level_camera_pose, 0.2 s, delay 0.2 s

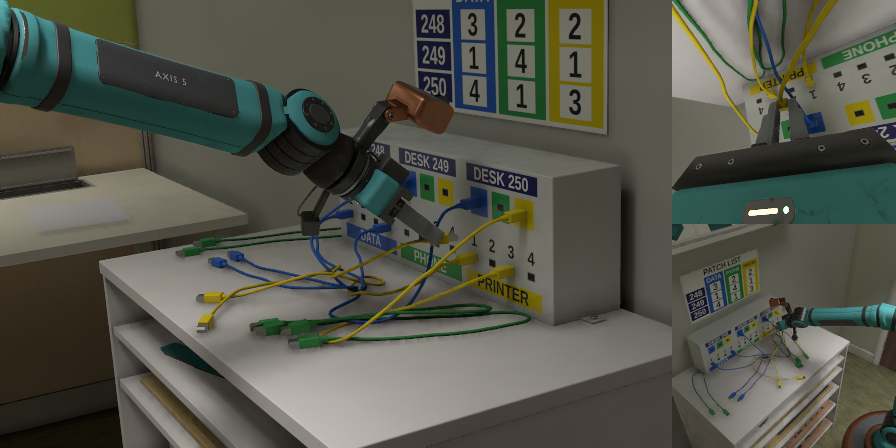R 101 322 1259, 72 66 24, -28 -4 96, 14. Camera 436, -1 24 97, 100 6 0
R525581565572566524472496596014

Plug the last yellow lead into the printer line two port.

R537592569566565538454496589007
